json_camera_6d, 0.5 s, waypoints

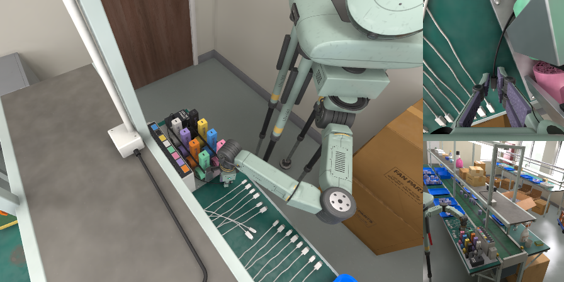R 63 180 979, 0 58 82, -16 -81 57, 15. Base. Camera 928, 0 -57 -82
{"arm": {"position": [0.063, 0.180, 0.979], "rotation": [-0.987, 0.128, -0.096, -0.160, -0.807, 0.568], "gripper": 0.015}, "base": [0.000, 0.000, 0.000]}

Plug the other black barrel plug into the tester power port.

{"arm": {"position": [0.063, 0.182, 0.983], "rotation": [-0.987, 0.127, -0.099, -0.160, -0.807, 0.568], "gripper": 0.000}, "base": [0.000, 0.000, 0.000]}
